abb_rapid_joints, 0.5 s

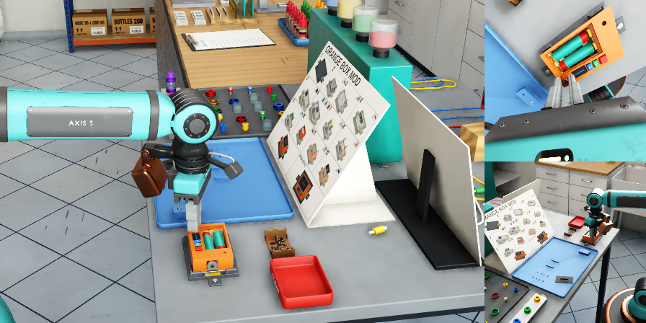R joints -10 -24 121 0 83 -153, 408 62 54, 0 1 -100, -29 -96 -1, 14. Camera 354 -1066 756, 11 89 -45, 99 -12 1
MoveAbsJ [-9.9,-23.8,121.1,0.4,82.6,-153.3], vmax, fine, tool0;
g_MoveTo 14.2;

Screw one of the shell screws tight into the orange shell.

MoveAbsJ [-9.9,-23.8,121.0,0.4,82.7,-168.0], vmax, fine, tool0;
g_MoveTo 0.2;
